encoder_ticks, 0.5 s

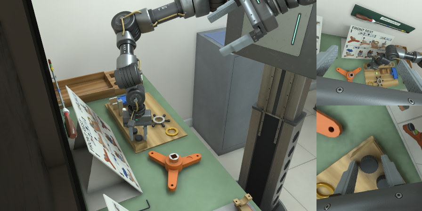R joints 71 42 -103 94 -64 -16 -89, 471 -320 60, 0 0 -100, 75 -66 0, 44. L joints 113 32 -70 129 -67 -9 -12, 483 26 590, 51 -65 -56, -57 -75 34, 110. Torso joints 921. Base. Camera 1062 406 843, -58 -59 -56, -71 71 -2
2850,2528,871,3117,1317,1864,1034,44,3331,2411,1255,3516,1287,1950,1917,110,921,0,0,2048

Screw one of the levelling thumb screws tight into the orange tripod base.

2845,2526,870,3112,1323,1862,1029,21,3331,2411,1255,3516,1287,1950,1916,110,921,0,0,2048
